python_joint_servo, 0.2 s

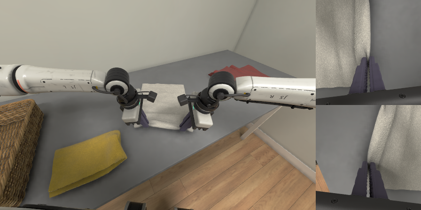R joints 95 37 -102 111 -93 66 -20, 440 -75 805, 12 22 -97, 99 7 14, 6. L joints 94 40 -101 114 -97 67 -11, 443 93 804, 16 -20 -97, -99 -7 -15, 6. Torso joints 264. Base. Head 6 46. Camera 150 8 1234, 69 7 -72, 10 -100 0
right.servo_j([1.653, 0.646, -1.778, 1.945, -1.623, 1.150, -0.349])
right.gripper.move(0.006)
left.servo_j([1.637, 0.690, -1.763, 1.981, -1.686, 1.176, -0.199])
left.gripper.move(0.006)
torso.move(0.264)
base.move(0.000, 0.000, 0.000)
head.move(0.099, 0.799)

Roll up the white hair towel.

right.servo_j([1.659, 0.639, -1.764, 1.921, -1.553, 1.188, -0.376])
left.servo_j([1.641, 0.690, -1.744, 1.956, -1.599, 1.205, -0.239])
left.gripper.move(0.007)
